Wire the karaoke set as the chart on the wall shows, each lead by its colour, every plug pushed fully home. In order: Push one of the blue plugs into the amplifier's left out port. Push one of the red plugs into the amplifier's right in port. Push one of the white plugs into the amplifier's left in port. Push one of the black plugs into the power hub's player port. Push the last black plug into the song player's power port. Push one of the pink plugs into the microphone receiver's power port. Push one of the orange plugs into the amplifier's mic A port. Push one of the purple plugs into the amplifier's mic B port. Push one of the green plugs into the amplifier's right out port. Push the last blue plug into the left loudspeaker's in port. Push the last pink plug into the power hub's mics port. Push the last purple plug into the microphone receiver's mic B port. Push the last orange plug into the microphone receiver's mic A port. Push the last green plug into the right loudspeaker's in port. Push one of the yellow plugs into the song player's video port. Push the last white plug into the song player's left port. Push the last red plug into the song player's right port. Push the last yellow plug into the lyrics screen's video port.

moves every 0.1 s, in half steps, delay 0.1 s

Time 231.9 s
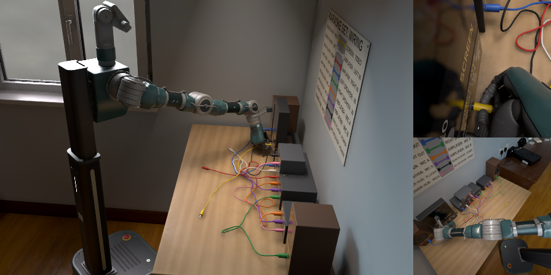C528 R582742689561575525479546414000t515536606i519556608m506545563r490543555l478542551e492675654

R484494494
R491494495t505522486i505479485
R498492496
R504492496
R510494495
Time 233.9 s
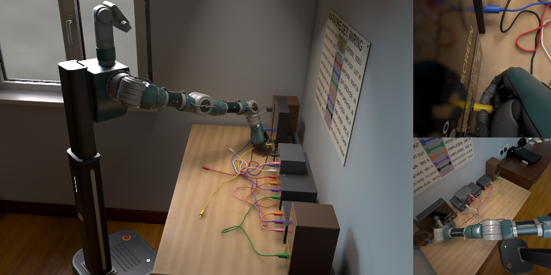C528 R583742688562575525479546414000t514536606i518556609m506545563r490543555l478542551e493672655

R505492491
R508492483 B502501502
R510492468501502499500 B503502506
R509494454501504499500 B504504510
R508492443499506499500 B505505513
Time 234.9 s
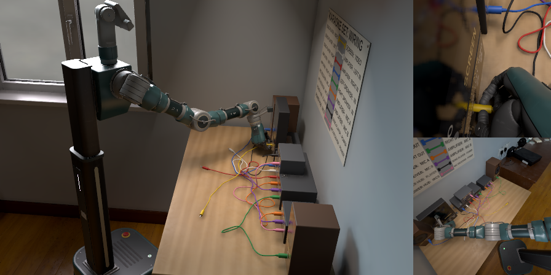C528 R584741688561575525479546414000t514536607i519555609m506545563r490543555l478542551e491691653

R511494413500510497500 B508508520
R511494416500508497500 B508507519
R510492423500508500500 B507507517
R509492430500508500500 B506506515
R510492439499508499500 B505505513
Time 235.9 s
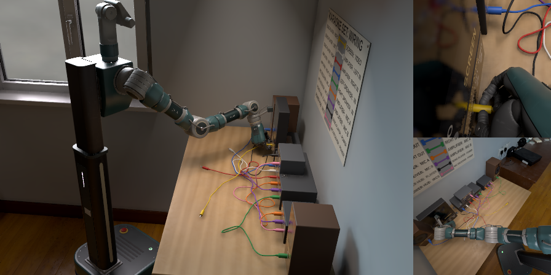C528 R584741688561575525479546414000t513535607i519555609m506545563r490543555l478542551e489699654

hold
R501496501
R507496501498502496500
R513494501498502493500
R517494499498502493500
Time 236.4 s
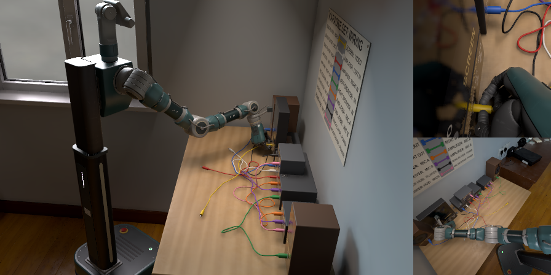C528 R584742688563574524479546414000t513536607i519555609m506545563r490543555l478542551e490699655

R515494498500502494500
hold
R514494496
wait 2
R504496498t508520488i505480485m500500501r500500501l500500501
R494498497t506510495i502491492m500499505r500500503l500500503
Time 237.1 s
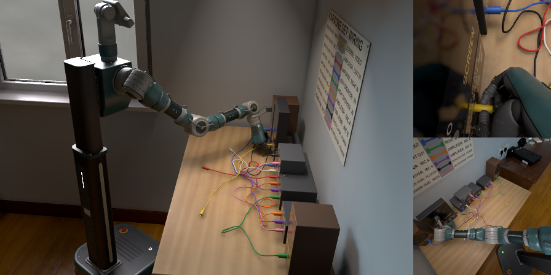C528 R584741688564573523479546414000t512536606i519556609m506545563r490543556l478542551e490699655

R494498497t505498500i500504497m500501507r500498507l501498506
R494496497t504493500i499510499m500499509r500497508l501498507
R489484498t504493500i499510499r500498507
R479472500500496500500i499507501m500499504r500498505l500499503
R465456500496480502500t501498500i500501500r500500503
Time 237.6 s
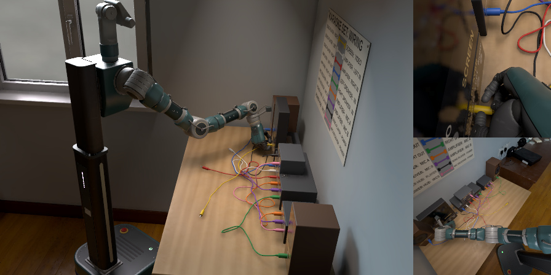C528 R583740687565572523479546414010t518529606i518565607m506544573r490540565l479540559e488701653

R455448500492460503500m500500501r500500501
R450452496490448502500t499500500
R453462495489446501500e488524433
R455472497489444501500
R457478497489444501500
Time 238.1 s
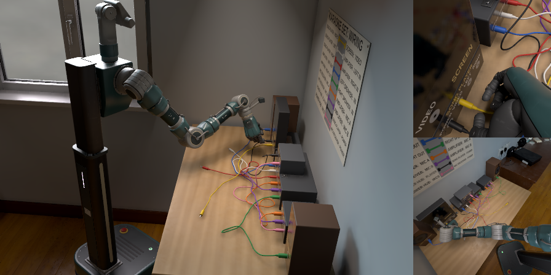C528 R571729688551576540514539409011t517528606i518565608m506544574r490540567l478539559e484709638

R457482497490446499500
R460486496490446496500
R460488496490446496500e495500428
R461492495490446496500
R461494495490446493500
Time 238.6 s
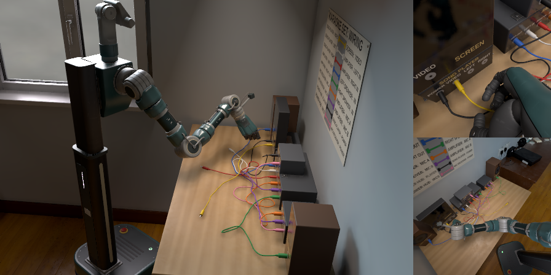C528 R560725687529580553557530423011t517528606i518565608m506544574r490540567l478539559e481710620

R461496495491444492500
R463498496493444493500
R464502495493446493500e495478428
R464506495494446492500e495474428
R464506495495446490500e495472431
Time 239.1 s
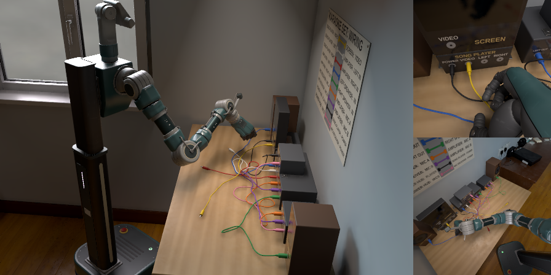C528 R550726686507583555589521458011t517528606i518565608m506544574r490540567l478539559e479706602

R466508496497446489500
R467512497497446489500
R469514496497446489500
R469518496498446490500
R469522496499446489500
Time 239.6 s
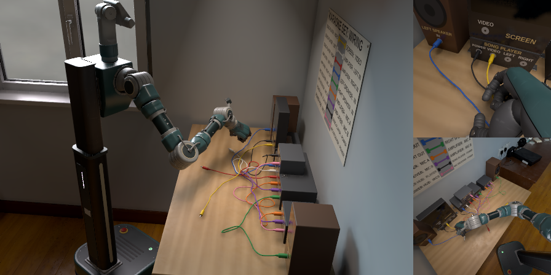C528 R541729685488585551599511505011t517528606i518565608m506544574r490540567l478539559e479698587

R470526497502444489500
R473532497502444489500
R477538498502448489500
R486542498501464493500
R490540499501480496500
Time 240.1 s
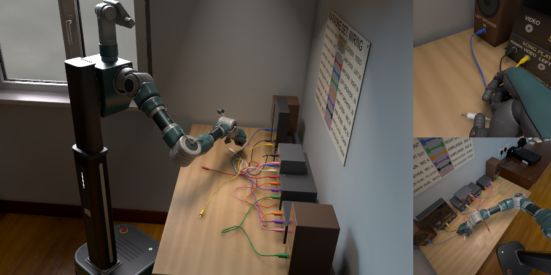C528 R534738684474587542586501551011t517528606i518565608m506544574r490540567l478539559e482688580

R493524499
hold
hold
R497500500
hold
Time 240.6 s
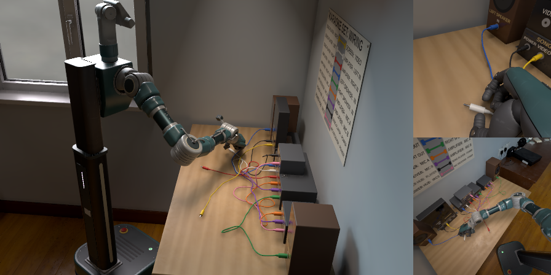C528 R533742683472587541583500556011t517528606i518565608m506544574r490540567l478539559e482689581

hold
R497498503
hold
hold
R497498500
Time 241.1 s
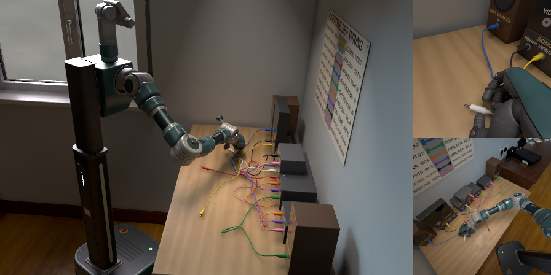C528 R533742684472587541583500556011t517528606i518565608m506544574r490540567l478539559e482689581

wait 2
R503514506500494500500
R508528512500490500500
R506534511
R502532504
R497528500
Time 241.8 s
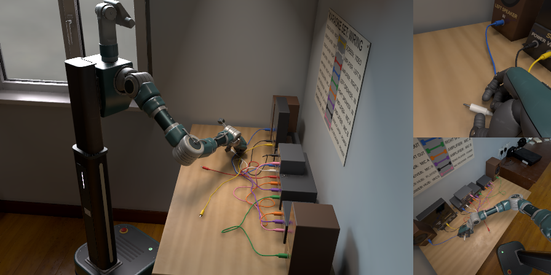C528 R535749685470587540581501559011t517528606i518565608m506544574r490540567l478539559e483692585

R497520500
R497510500
Rr500501500
Rt500500501
Rt499501501r500501500
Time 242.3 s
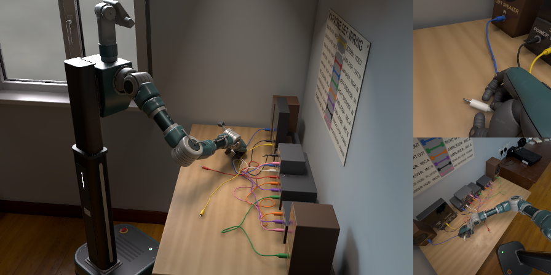C528 R535751685471587540581500559011t518528606i518565607m506544574r490540566l478539559e483693586

hold
Rt499504501i500497501
R496502499t499505500i500496500
R494500500i500495500
Ri500495500
Ri501495500
Rt500502500i501495500
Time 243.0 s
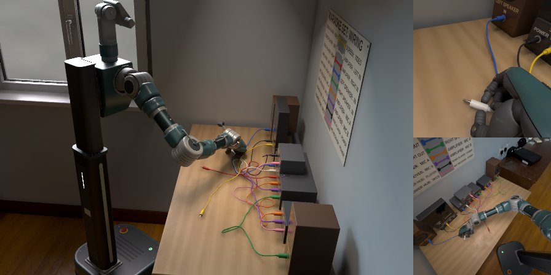C528 R535751685470587540581500559003t518533606i518559608m506544574r490541566l478539559e483693585

Rt500502500i500499500
Rt501504498i501494497m500500499r500500499
Rt501513493i502487492m500500497r500500497l501501498
R497498500t502518489i504482488
R497488500t502515492i502485491m500500497r500500497l501501497
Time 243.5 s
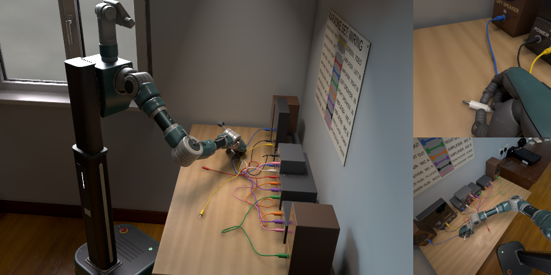C528 R535751685470587540581500559000t518535606i522556608m506544572r490541564l479539558e483693585

R499468499500504500500t502513493i500487492m500500497r500500497
R501436499499518501500t501509496i501490495m500500497r500500497l500500498
R503414497499532504500m500500497r500500497l500500498
R506420497499544504500t501511494i502489494m500500497r500500497l500500498
R508438497499550504500t502513493i503487492m500500497l500501498
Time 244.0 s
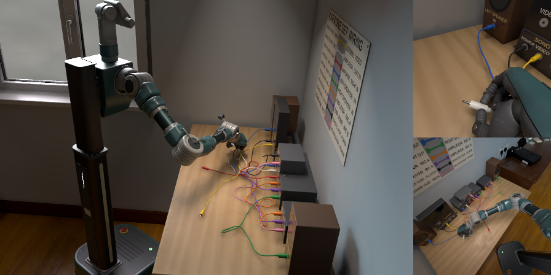C528 R536737685475586544589502546000t517535606i518556608m507544567r490541560l479540555e482690582

R511452497499554504500t502515491i503485490m500500497r500501497l500501498
R515460495497554506500t503517490i504483489m500500497l500501498
R515468495500554506500t503519488i504482487m500501498l500501498
R515474495500554506500t503520487i504481486r499501499
R515480495500554506500
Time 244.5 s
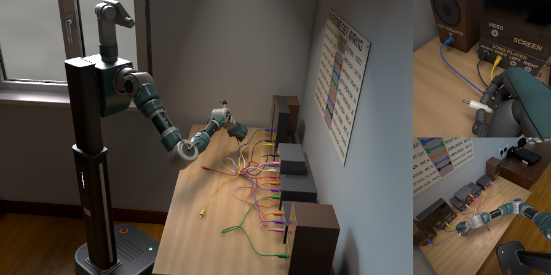C528 R541726684495586551600507499000t518536606i519556608m507544563r490542557l478542551e477701590

R517484496500554506500r500501499
R518492498502552507500
R518496498502552507500e509524559
R518498498502554507500e509520562
R520500496502554504500e508518563
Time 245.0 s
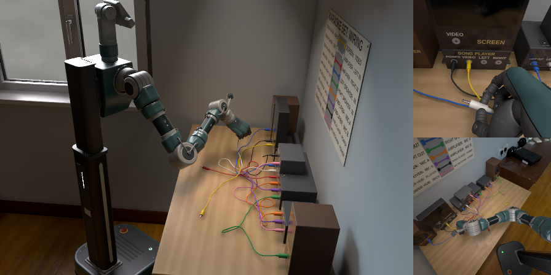C528 R547724683514586549587513453000t518536606i519556608m507545563r490543556l478542551e478708605

R522504496502552504500t502518489i504482488
R525506496503552503500t502516491i503484490m500501499
R525510496504554504500t501511494i502488493r499501499l500501499
R525514496504554504500t501509495i502490494l500500499
R528518496504554504500
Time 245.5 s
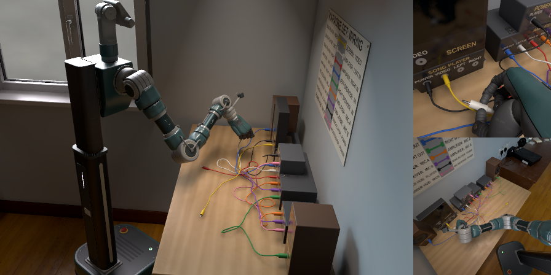C528 R555725681533585540554518418000t517535606i521556608m507546562r490543555l478542550e479712623

R532522497504552501500e513496563
R537528495504552501500r500500501l501500501e516490563
R541536494504554501500e516486566
R548546495506554500500e519480568
R548550495506546500500t502512494i502488493m500499501
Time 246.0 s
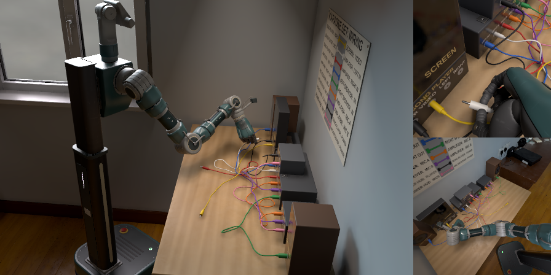C528 R566734679548585524509522403001t517535606i519556608m507546562r490543556l478542551e483709640

R542546495503528500500t502515492i502486491
R528536496t503517490i503484489
R514518496t503519489i503482488
R501504499t503519488i503482487
Rt502515491i503485490m500501499r500500499l500500499
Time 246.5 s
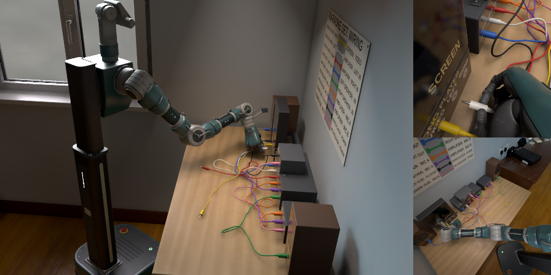C528 R574743678551584517493524403000t517535606i519556608m507545563r490543556l478542551e485706646

Rt502510495i502490494
Rt502509495
R503498497
R510496495
R514496494
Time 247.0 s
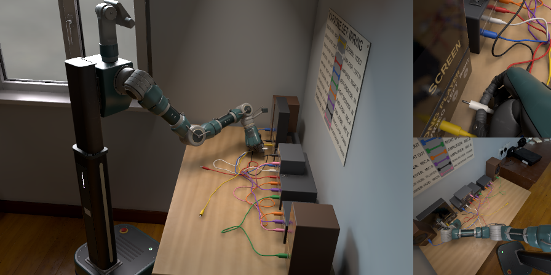C528 R575743678551584517493524403001t518535606i519555608m507546562r490543555l478542550e486705646

R511496497
R507496498
R506494500
R504496498
R504494498
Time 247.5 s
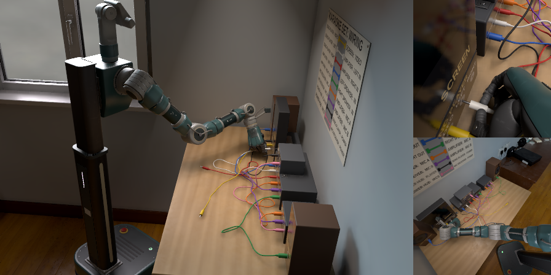C528 R578743678551584517493524403001t518535606i519556608m507546562r490543555l478542550e488704647

R503494500t501512494i503488493m500499501l500500501
Rt501514493i503487492
Rt502516491i504485490
Rt502518490i504483488
Rt502520488i504481486
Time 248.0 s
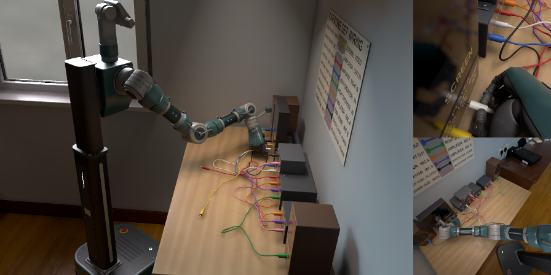C528 R578742677551584517493524403000t518535606i519556608m507545563r490543555l477542551e488703647

R503496500t503520487i505480485
R507496501
R513494501500500497500
R516494501501500496500
R517494502501502493500
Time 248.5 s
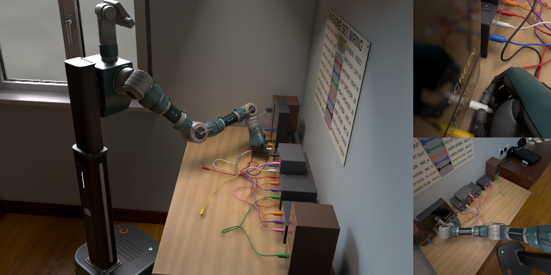C528 R580742677551584517492524403000t517536606i519556608m507545563r490543555l477542551e489702648

R521494500499502489500
R521494500
R514494502500500494500
hold
hold
